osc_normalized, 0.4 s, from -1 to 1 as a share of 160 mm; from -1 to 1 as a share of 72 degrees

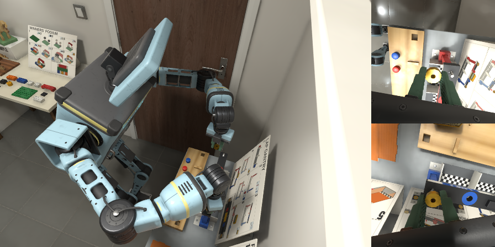R 572 -202 174, 0 0 -100, -44 90 0, 26. L 530 87 181, 0 0 -100, 99 -11 0, 26. Base. Camera 581 -594 1030, -20 66 -73, 94 33 4

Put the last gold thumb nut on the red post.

[0.000, 0.000, 0.000, 0.000, 0.000, 0.000, 1.00, 0.227, -0.051, -0.047, 0.001, -0.007, 0.165, 1.00, 0.000, 0.000, 0.000]
